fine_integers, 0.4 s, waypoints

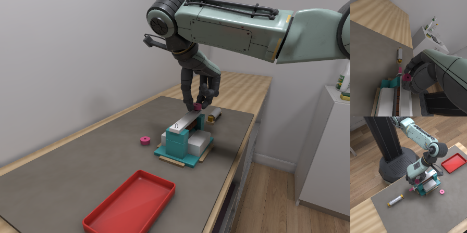R 715 -115 128, -1 0 -100, -41 -91 0, 24, tips 20 34 148, 31 77 150, 8 77 150, -13 48 80. Camera 522 415 334, 41 -82 -41, -89 -46 2
71543,-11482,12764,30691,-6610,-86,2377,1954,3371,14848,3116,7661,14988,800,7655,14955,-1341,4843,7963

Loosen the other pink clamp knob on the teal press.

71461,-11526,12687,31378,1652,-31,725,2022,4755,14512,2972,7075,14816,799,7071,14715,-1341,4847,7462
